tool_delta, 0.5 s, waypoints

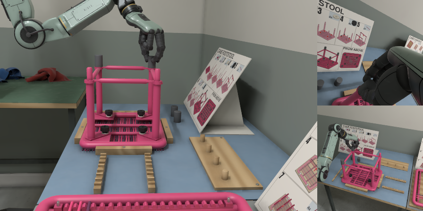R -21 130 1123, 6 100 0, 80 -5 -59, 15, tips 19 40 148, 31 73 150, 7 74 149, -13 52 68. Base. Camera 372, 1 27 96, 100 -3 0

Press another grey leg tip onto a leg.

R499501498501499500486t501510497i499495498m500495498r500500500
